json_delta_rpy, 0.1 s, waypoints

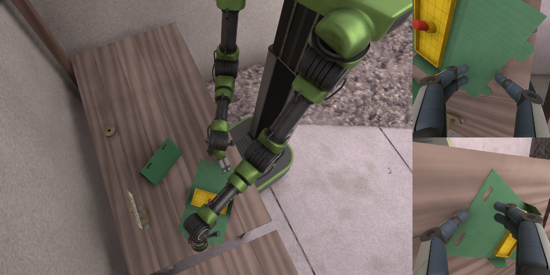R 362 132 880, 2 43 -90, 15 89 43, 45, tips 0 -32 145, 12 30 147, -12 30 147. L 619 310 879, -13 -33 -94, 41 84 -35, 46, tips 0 33 146, 12 -30 147, -12 -30 146. Base. Camera 639 476 2194, -20 -35 -91, -82 57 -3

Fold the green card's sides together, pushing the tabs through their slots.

{"right": {"position": {"x": 3.5, "y": 4.3, "z": 1.5}, "rotation": {"roll": -0.1, "pitch": 0.3, "yaw": 0.1}, "grip": 0.38, "thumb": {"thumb_x": 0.0, "thumb_y": -1.8, "thumb_z": 0.6}, "index": {"index_x": 0.0, "index_y": 0.2, "index_z": 0.0}, "middle": {"middle_x": 0.0, "middle_y": 0.5, "middle_z": 0.0}}, "left": {"position": {"x": -5.0, "y": -4.1, "z": 0.3}, "rotation": {"roll": -0.9, "pitch": 0.2, "yaw": 0.0}, "grip": 0.38, "thumb": {"thumb_x": 0.0, "thumb_y": 1.0, "thumb_z": 0.4}, "index": {"index_x": 0.0, "index_y": -0.1, "index_z": -0.1}, "middle": {"middle_x": 0.0, "middle_y": -0.1, "middle_z": -0.1}}, "base": {"forward": 0.2, "left": 0.1, "turn_left": 0.0}}
